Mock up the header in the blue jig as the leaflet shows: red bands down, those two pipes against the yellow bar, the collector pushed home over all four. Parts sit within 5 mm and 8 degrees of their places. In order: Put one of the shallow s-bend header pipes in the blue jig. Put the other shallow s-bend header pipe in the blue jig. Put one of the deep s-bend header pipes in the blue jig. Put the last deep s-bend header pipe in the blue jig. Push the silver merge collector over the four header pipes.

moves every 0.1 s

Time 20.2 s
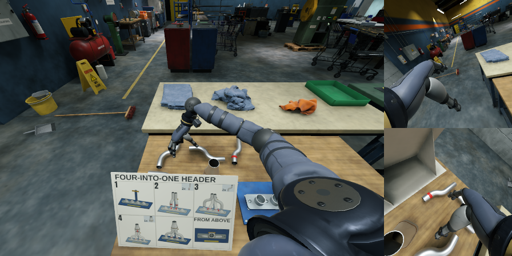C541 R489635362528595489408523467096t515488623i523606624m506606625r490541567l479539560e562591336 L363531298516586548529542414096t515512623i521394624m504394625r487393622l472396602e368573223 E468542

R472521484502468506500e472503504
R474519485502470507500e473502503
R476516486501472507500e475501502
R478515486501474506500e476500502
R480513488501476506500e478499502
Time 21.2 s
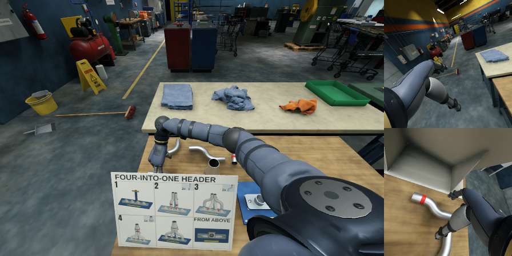C541 R465651350507599511468513406096t515488623i523606624m506606625r490541567l479539560e537591338 L363531298516586548529542414096t515512623i521394624m504394625r487393622l472396602e368573223 E468542

R493504496500492502500e492499499
R496502497500494502500e495499500
R498501498
hold
hold
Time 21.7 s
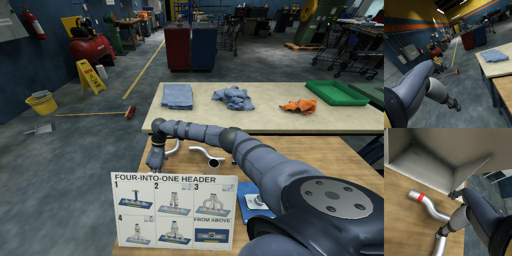C541 R463652349503599512476512404096t515488623i523606624m506606625r490541567l479539560e535591338 L363531298516586548529542414096t515512623i521394624m504394625r487393622l472396602e368573223 E468542

hold
R500505500500499500500t500508501i500489501m500492500
R500510500t500512501i500485501m500488500
R500513500500499500500t500512501i501487500m500488500
R500513501t500512500i501489500m500488500
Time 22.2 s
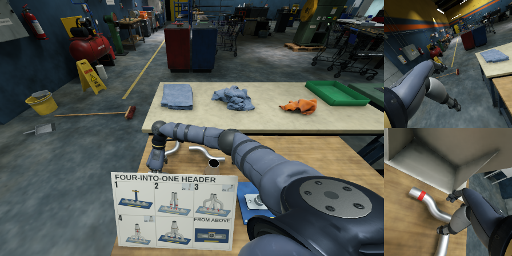C541 R463657349503599512478512403076t515500624i524590625m506594625r490541567l479539560e534592337 L363531298516586548529542414096t515512623i521394624m504394625r487393622l472396602e368573223 E468542

R500513501t500513500i500488500m500488500
R501512501t500512500i500494500m500488500
R500511501t500505500i500495500m500495500
R500510501t500504500i500497500m500495500
R500510501t500503500
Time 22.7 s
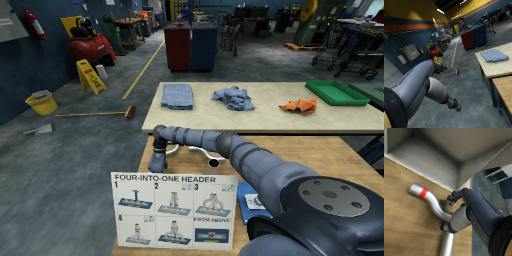C541 R463663349503599512477512403052t515513624i524579625m506581625r490541567l479539560e532595335 L363531298516586548529542414096t515512623i521394624m504394625r487393622l472396602e368573223 E468542

R501509501t500504500i500498500r500500499l500500499
R501508501t501514498i499493499m500493498r500500497l500500498
R500507501t500503500i500498500m500497500r500500499l500500499
R500505501t500497500i500501500m500501500r500500501l500500501
R500504500l500500501
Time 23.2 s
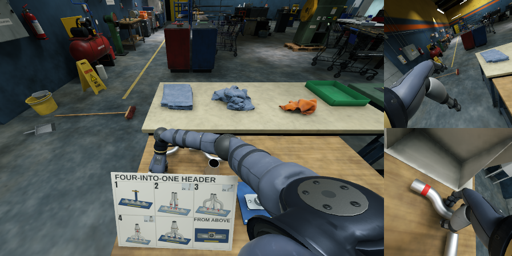C541 R463667350503599512478512403044t515518624i523577625m506577625r490540566l479539559e530596334 L363531298516586548529542414096t515512623i521394624m504394625r487393622l472396602e368573223 E468542

R500503500
Rt500499500i500501500
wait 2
Rt500505500i500495500m500495500
hold
Rt500505500i500495500
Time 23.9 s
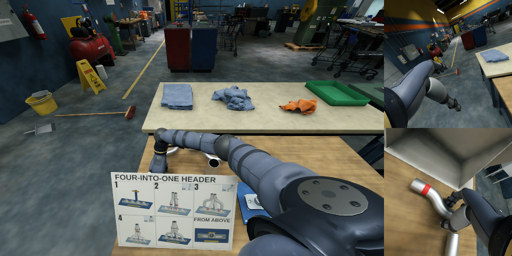C541 R463668350503599512478512403041t515519624i524574625m506575625r490540566l479539560e530596334 L363531298516586548529542414096t515512623i521394624m504394625r487393622l472396602e368573223 E468542

Rt500504500i500495500m500496500
Rt500503500i500496500m500496500
Rt500503500i500496500m500496500
Rt500504500i500498500m500496500
Ri500501500m500496500
Rt500501500i500501500m500496500
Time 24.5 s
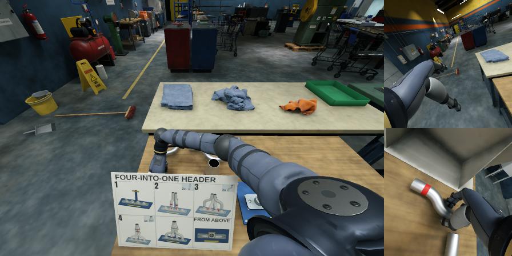C541 R463668350503599512477512403030t515524624i524570625m506569625r490540566l479539560e530596334 L363531298516586548529542414096t515512623i521394624m504394625r487393622l472396602e368573223 E468542

Rt500507499i500495499m500497499r500500499
Rt502523493i499487497m500490496r500500497l500500498
Rt504537485i498481494m499483492l501500497
Rt504539482i497480493m499481491r500500497
Rt504539482i497479493m499480491r500500497l501501497
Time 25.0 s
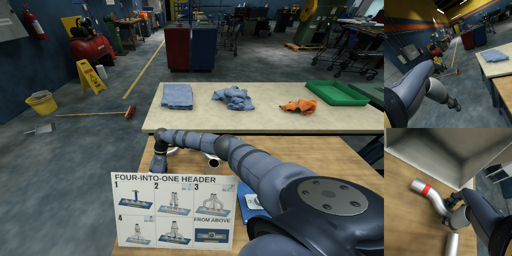C541 R463668350503599512478512403025t515527624i523568625m506568625r490540563l479539557e530596334 L363531298516586548529542414096t515512623i521394624m504394625r487393622l472396602e368573223 E468542

Rt504538483
Ri498478493r500500497l500500498
Rr500500497l500500498
hold
Rr500501497l500501498 L500500499
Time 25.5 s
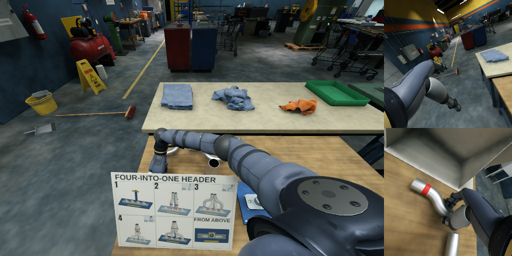C541 R463668350503599512477512403025t515527624i524568625m506567625r491540559l479540553e530596334 L363531298516586548529542414096t515512623i521394624m504394625r487393622l472396602e368573223 E468542

R499499500500499500500
hold
R500499500500500500500r499501499l500501499
hold
hold
R500485499r500501499l500500499
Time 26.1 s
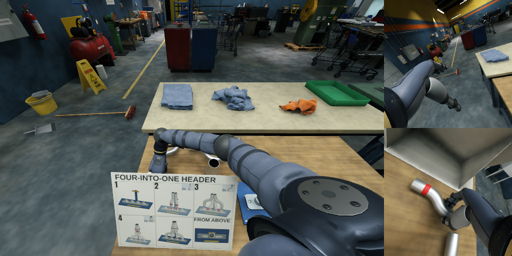C541 R463667350503599512478512403025t515527624i524568625m506567625r490542556l478542552e530596334 L363532298516586548529542414096t515512623i521394624m504394625r487393622l472396602e368573223 E468542

R500469499
R501458500501501502500e515484512 L501499500
R501453500502502503500
R502453499504503507500
R503457498506505512500
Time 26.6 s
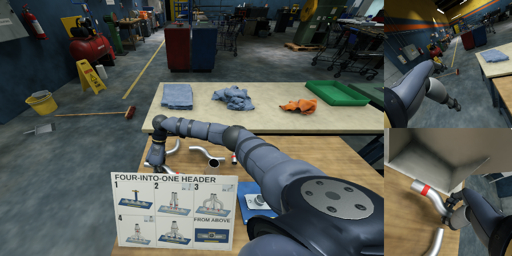C541 R463646350497599516475515404025t515527624i524568625m506567625r490543556l478542551e540589339 L363531298516586548529542414096t515512623i521394624m504394625r487393622l472396602e368573223 E468542

R503461499507506514500
R502463499507505514500
R502465498506505514500
R502469498505505513500
R502473499505504511500e522492499
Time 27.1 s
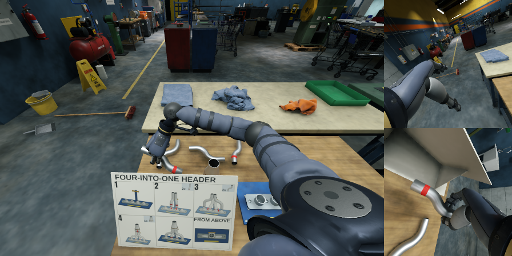C541 R463626349474592530460518410025t515527624i524568625m506567625r490543556l478542551e557586339 L363531298516586548529542414096t515512623i521394624m504394625r487393622l472396602e368573223 E468542

R501477499504504509500e517492500
R501486500502502505500
hold
R499500500500500500500
hold
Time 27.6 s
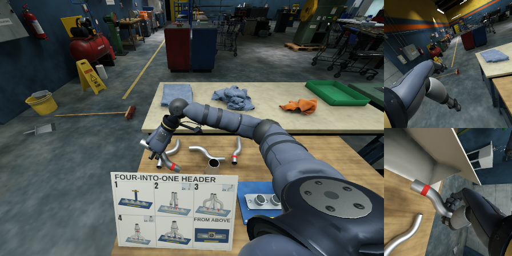C541 R463620350468588535456519412025t515527624i524568625m506567625r490543556l478542551e562583339 L363531298516586548529542414096t515512623i521394624m504394625r487393622l472396602e368573223 E468542

hold
B500500490
B500500473
R502499501 L501500502 B500500455
B500500444
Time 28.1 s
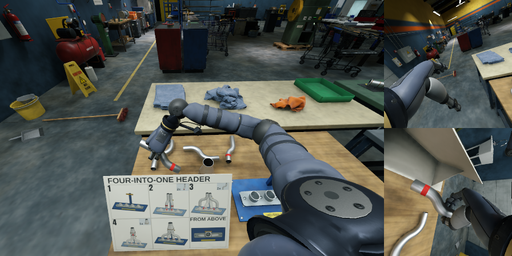C541 R463620350468588535456519412025t515527624i524568625m506567625r490543556l478542551e562584339 L363531298516586548529542414096t515512623i521394624m504394625r487393622l472396602e369573224 E468542

R503499501 L503499502 B500500440
L502499500 B500500444
B500500455
B500500472
L498500497
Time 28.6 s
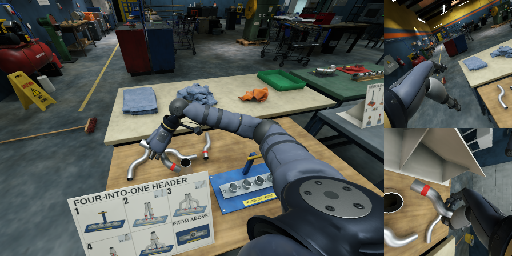C541 R463620349468588535456519412025t515527624i524568625m506567625r490543556l478542551e562583339 L363531299516587547529542414096t515512623i521394624m504394625r487393622l472396602e368573223 E468542

R498499499
hold
hold
hold
R514500498503503503500
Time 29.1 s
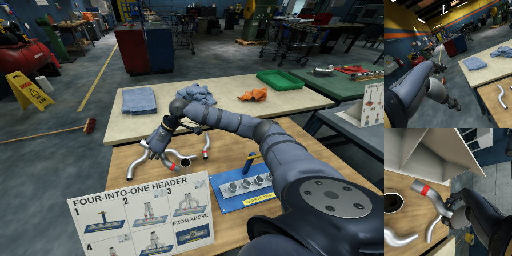C541 R463620350468588535456519412025t515527624i524568625m506567625r490543556l478542551e562583339 L363531298516586548529542414096t515512623i521394624m504394625r487393622l472396602e368573223 E468542

R527502496506506506500
R537503495507509509500
R541503495508510510500
R541505495509510511500
R539506496509509512500
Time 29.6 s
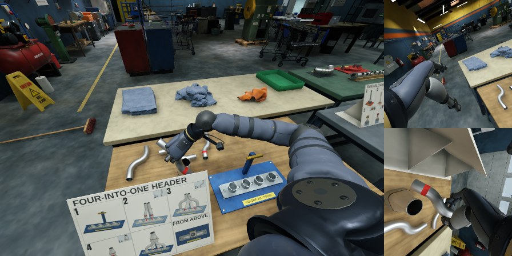C541 R482621348462576553439522424025t515527624i524568625m506567625r490543556l478542551e589579327 L363531298516586548529542414096t515512623i521394624m504394625r487393622l472396602e368573223 E468542

R539506496509508513500
R540505497509508513500
R541505497508508513500
R541504497507507513500
R533502496506505510500e516464479 Le500500499
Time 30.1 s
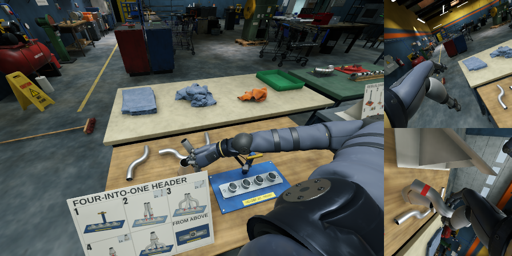C541 R504624347455556570423517438025t515527624i524568625m506567625r490543556l478542551e611556310 L363531298516586548529542414096t515512623i521394624m504394625r487393622l472396602e368573224 E468542

R524500496504503508500e512481483
R520499496503502507500e509488484
R521501496503502505500
R522501496504502506500
R532499494505503509500
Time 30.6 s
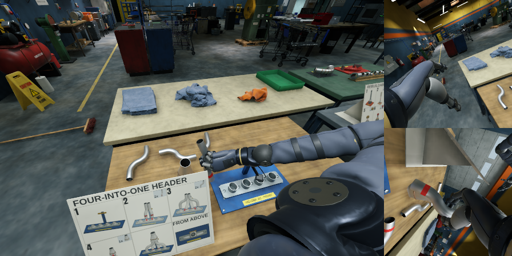C541 R517624345452544576419511443025t515527624i524568625m506567625r490543556l478542551e616547302 L363531298516586548529542414096t515512623i521394624m504394625r487393622l472396602e368573223 E468542

R544498490506503511500
R549496488506502511500
R549495486505501512500
R549495486505500512500
R548495488505500511500
